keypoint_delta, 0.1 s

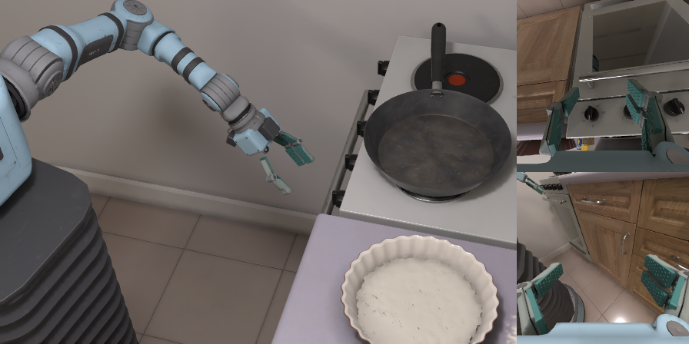R -428 1338 539, 78 40 47, 46 14 -88, 120. L -30 1289 1229, 58 77 -25, 45 -4 89, 77. Camera 2144, -6 72 69, 100 8 0

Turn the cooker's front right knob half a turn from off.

R500500500 L508516516523473481530471491
